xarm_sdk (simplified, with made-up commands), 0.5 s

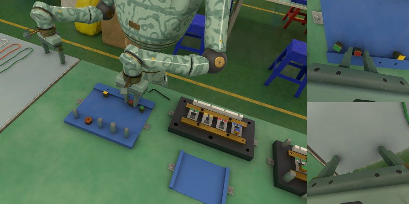R 359 -310 13, 0 0 -100, 0 -100 0, 110. L 348 165 28, 0 0 -100, 17 -99 0, 30. Base. Camera 794 529 644, -59 -35 -73, -60 80 11
right.set_servo_cartesian([359.0, -310.3, 13.5, -180.0, 0.0, 0.0])
right.set_gripper_position(850)
left.set_servo_cartesian([347.5, 165.3, 27.7, 179.9, 0.1, 9.8])
left.set_gripper_position(230)
base.move(0.0, 0.0, 0.0)

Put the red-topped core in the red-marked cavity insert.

right.set_servo_cartesian([359.0, -310.1, 13.5, -180.0, 0.0, 0.0])
left.set_servo_cartesian([347.9, 165.4, 28.4, 179.8, 0.1, 9.7])
left.set_gripper_position(0)
